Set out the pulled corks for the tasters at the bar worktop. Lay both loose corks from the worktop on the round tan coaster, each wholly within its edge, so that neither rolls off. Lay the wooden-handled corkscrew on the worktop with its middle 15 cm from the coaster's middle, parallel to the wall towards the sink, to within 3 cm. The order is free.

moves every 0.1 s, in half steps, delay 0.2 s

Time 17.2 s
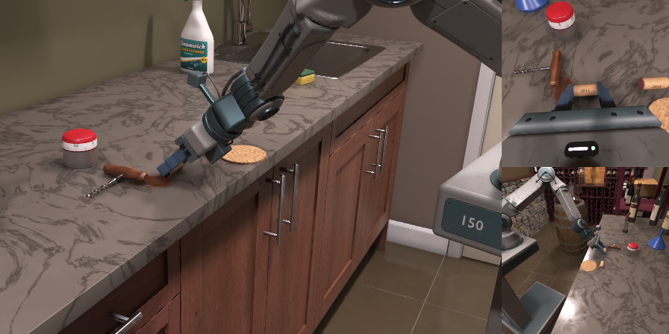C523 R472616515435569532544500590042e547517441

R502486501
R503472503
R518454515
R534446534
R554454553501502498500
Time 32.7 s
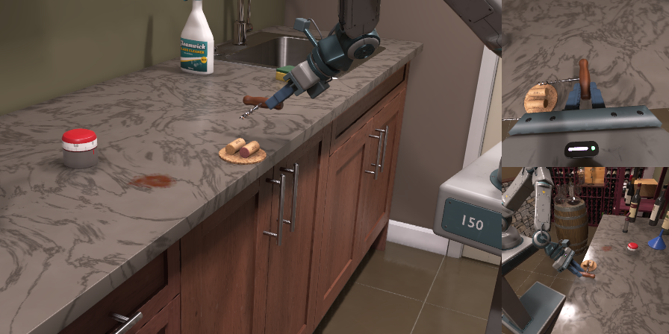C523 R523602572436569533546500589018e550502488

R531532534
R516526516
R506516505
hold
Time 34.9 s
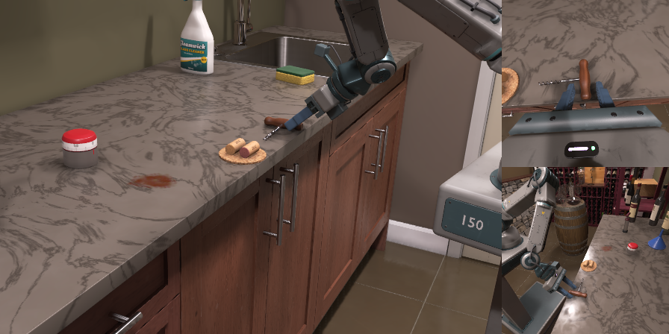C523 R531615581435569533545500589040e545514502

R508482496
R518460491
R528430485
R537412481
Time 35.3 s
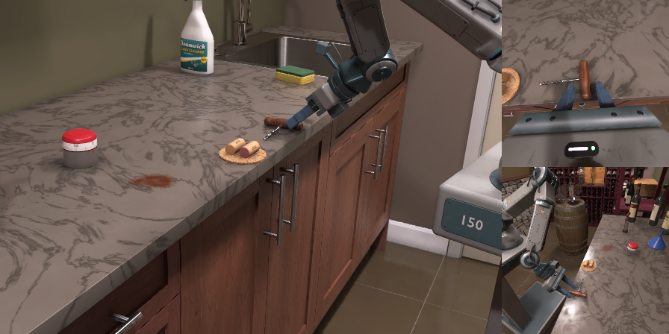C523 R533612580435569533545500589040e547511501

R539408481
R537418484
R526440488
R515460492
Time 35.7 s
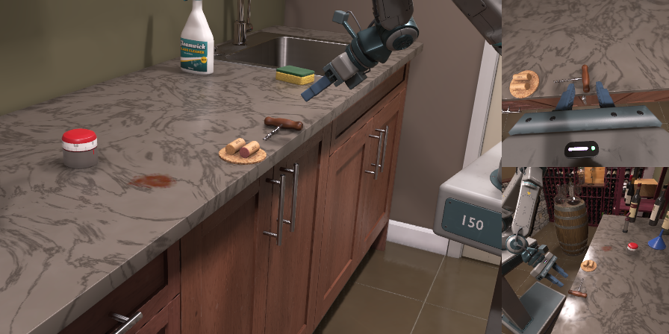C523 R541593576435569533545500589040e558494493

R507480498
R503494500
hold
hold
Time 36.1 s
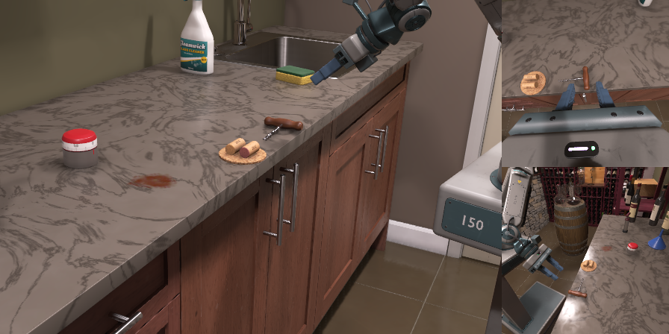C523 R543588575435569533545500589040e563490491

R498500499
hold
hold
hold
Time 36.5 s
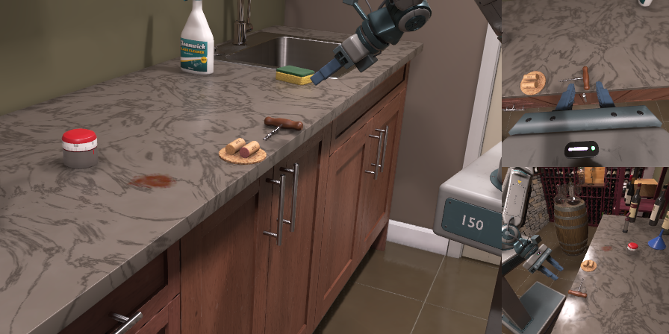C523 R543588575435569533545500589040e563490491

hold
hold
hold
hold
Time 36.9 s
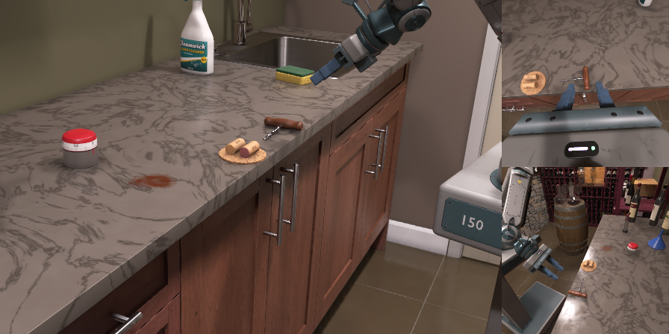C523 R543588575435569533545500589040e563490491

done
